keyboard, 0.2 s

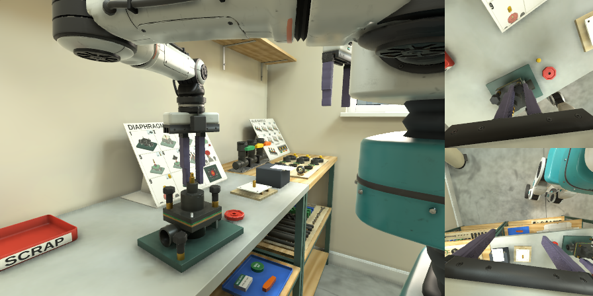R 345 -37 744, 0 100 0, -73 0 -68, 128. L -73 160 590, 0 100 0, 85 0 53, 24. Base. Camera 1113, 0 13 99, 100 0 0

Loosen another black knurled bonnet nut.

L> q25 x8
